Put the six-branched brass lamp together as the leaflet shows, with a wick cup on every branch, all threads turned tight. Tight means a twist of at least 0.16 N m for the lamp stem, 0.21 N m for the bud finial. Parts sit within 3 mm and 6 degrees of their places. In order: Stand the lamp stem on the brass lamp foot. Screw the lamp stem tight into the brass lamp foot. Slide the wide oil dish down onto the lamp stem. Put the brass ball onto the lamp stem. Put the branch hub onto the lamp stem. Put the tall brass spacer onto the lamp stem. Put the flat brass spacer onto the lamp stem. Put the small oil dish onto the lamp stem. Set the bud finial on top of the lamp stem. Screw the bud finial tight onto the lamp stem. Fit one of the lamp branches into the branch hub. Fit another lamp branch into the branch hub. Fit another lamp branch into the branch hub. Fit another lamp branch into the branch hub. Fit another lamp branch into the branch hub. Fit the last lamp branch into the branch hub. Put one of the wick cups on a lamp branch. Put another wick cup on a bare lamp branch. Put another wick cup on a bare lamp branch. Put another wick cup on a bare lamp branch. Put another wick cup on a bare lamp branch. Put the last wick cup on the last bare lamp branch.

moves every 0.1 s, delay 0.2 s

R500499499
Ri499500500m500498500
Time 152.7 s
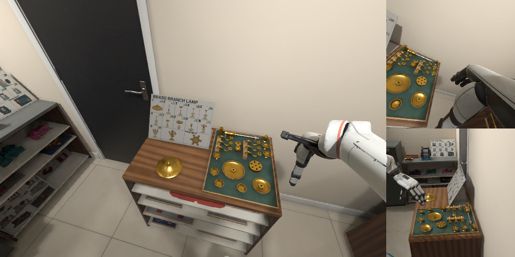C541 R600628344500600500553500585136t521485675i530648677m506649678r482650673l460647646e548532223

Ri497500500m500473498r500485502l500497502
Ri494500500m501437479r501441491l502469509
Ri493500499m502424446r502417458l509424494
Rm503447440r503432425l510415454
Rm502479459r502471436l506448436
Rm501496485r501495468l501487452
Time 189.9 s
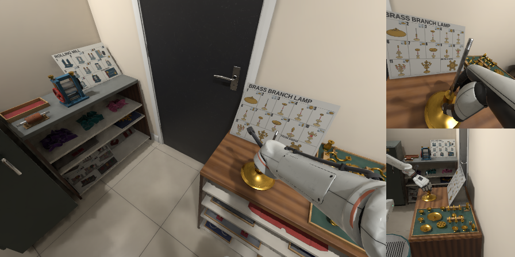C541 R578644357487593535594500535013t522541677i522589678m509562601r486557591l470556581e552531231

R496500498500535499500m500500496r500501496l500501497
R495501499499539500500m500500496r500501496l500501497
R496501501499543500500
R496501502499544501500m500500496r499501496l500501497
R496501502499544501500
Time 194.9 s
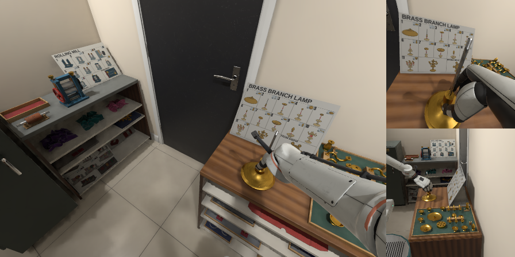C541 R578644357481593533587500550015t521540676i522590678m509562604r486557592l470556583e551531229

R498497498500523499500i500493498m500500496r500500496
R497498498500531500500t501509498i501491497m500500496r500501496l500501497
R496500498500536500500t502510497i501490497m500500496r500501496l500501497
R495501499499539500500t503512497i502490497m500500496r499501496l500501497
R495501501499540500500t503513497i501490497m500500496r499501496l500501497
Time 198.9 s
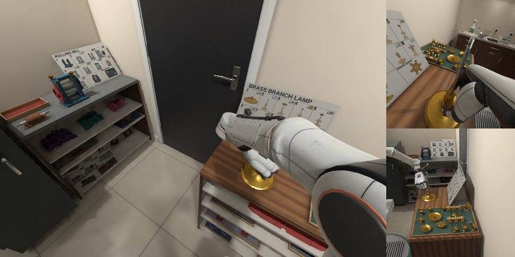C541 R577645357517593533588500453023t521536677i521597678m509563600r486558593l469557581e548536259

R505497498501460500500m500500503
R505497500501461500500l500499502
R505498501501466500500m500499502
R504498500501473501500
R503499500501478501500t500504500i500496500
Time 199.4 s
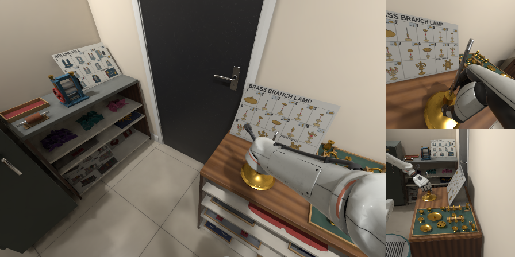C541 R578644357490593536596499529022t521536677i521597678m509562604r486557594l470556584e552531233

R502498500501484500500t500506500i500494500l501500500
R502498500501491500500t500506500i500494500
R501498500501496500500t500500499i500494500
Ri501494500
Rt500502499i500498499
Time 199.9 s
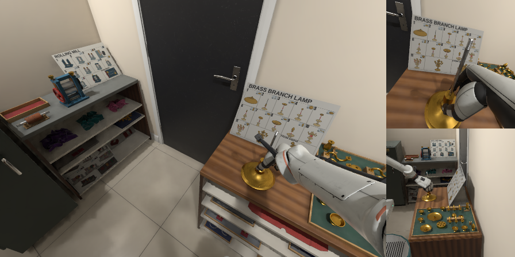C541 R578644357477593529578500563016t521540677i521592678m509561605r486557594l470556585e551531229

R501499499t501508499i501495498m499500499r500500499l500500499
Rt501513498i501491497m500500496r500500496l500500496
Rt501515497i502487497m500499495l501500496
R501500499m500500495r500500496l501501496
R501501499m500500495r500500496l501501496
R500501499500504500500m500500496r500500496
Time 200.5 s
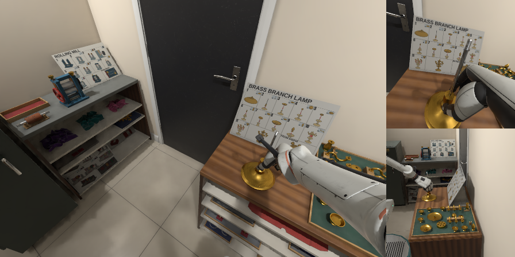C541 R578644357477593529578500563013t521540677i522589678m509562602r486557590l470556581e551531229

R500501499500509500500m500500496r500501496l500501497
R499500498500514500500m500500496r500501496l500501497
R499500498500519500500m500500496r500501496l500501497
R498500498500526500500i501488496m500500496r499501496l500501497
R496501497500533500500
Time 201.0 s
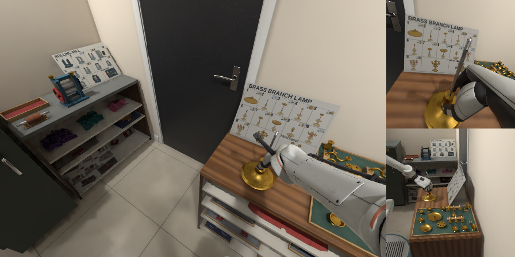C541 R578644357480592532585500553013t521541677i522588678m509562595r486558584l470558576e551531229

R495501497499537499500m500501497r499502498l500501498
R495502498498539500500
R495502499498542501500m500502498r500502499
R496502500499544501500
R496502501499545500500
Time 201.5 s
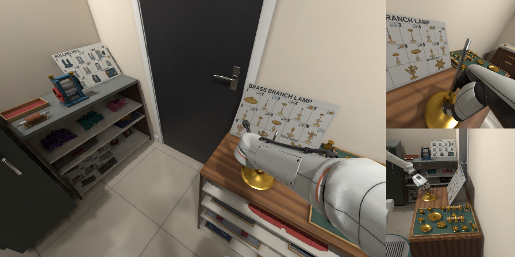C541 R577644356503592539600500494013t521541677i522589678m509563590r486560580l469559572e551532242

R496502503498545500500
R497502504498544501500
R499502504499545501500
R500502504500545501500
R501502505500546500500
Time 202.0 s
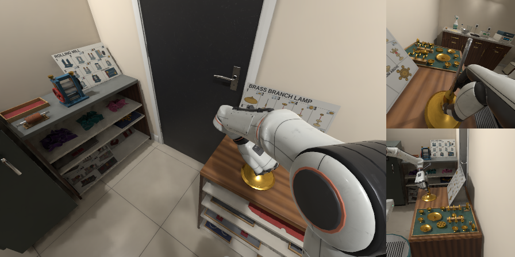C541 R576644357530593523562500422014t521541677i522589678m510564589r486561579l469559572e546542273

R502501505500545500500
R503501505500545500500
R504501504500545501500t504512497
R505501504500545501500
R505501503501540500500
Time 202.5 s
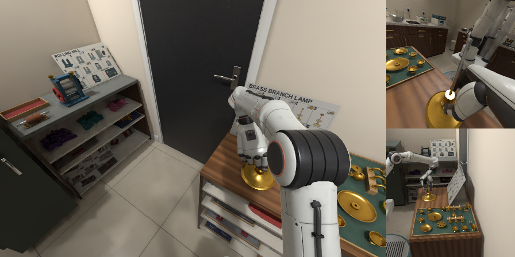C541 R576644357537592492481500402013t519542676i522590678m510564589r486561579l469559572e553559296

R505501501501535500500t503510498i502488497
R505501500502522500500t501504499i501494499
R504501499502510501500t499500500i500501500
Rt500499500
R502500499501500501500t501498500i500501500
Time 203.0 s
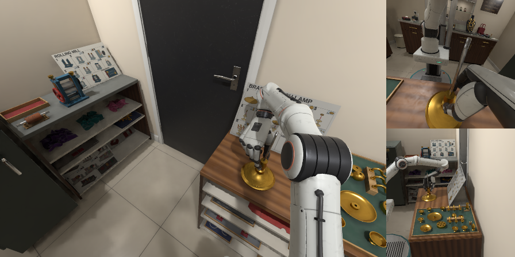C541 R576644358524592470423500436014t520542676i522591678m510564589r486561579l469559572e565568302

Rt501497500i500501500
Rt500496500i500503500
R500499498500490500500t500496500i500505499m500498507r500500504l501498505
R499499498500476500500t501497500m500499506r500498505l500498504
R497499497500465500500i500502499m499499512r500497510l501498508
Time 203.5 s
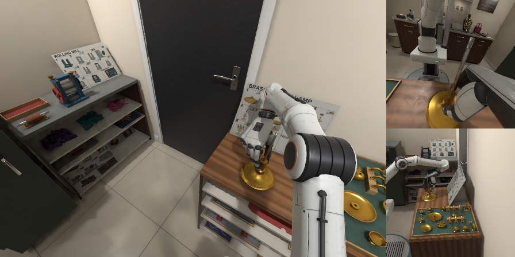C541 R577645358523593471422500438019t520539676i521594679m510564589r486561579l469559572e566567302

R497499496500458500500l501499504
R497499494500455500500i500499500m499501505r500500505
R498498494500454499500m500500503r500500503l500500502
R498498494500454499500m500500503r500500503
R499499494500454500500l500500502
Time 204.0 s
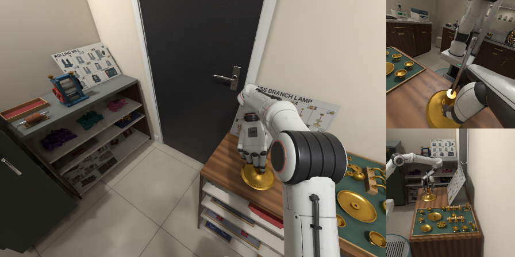C541 R577645357535593491475500403023t521536676i522599678m509562602r486558590l470556580e554560297

R500499494500455500500m500500502r500499502l501500502
R501498494500455500500l501500502
R501498494500456500500
R502498494500454500500l500499502
R503498495500454500500l500499501
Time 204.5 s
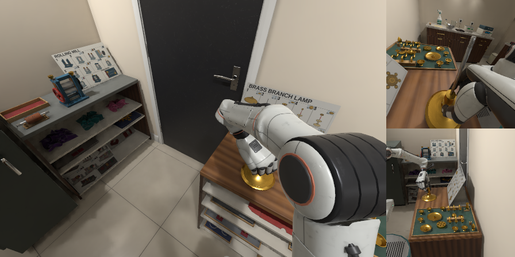C541 R577645357530593522557501418022t521536676i522598678m509562605r486557594l470556583e546543275

R504497496500455500500
R504497497500457500500
R504497498501459500500
R505497499501462500500
R505497500502462500500
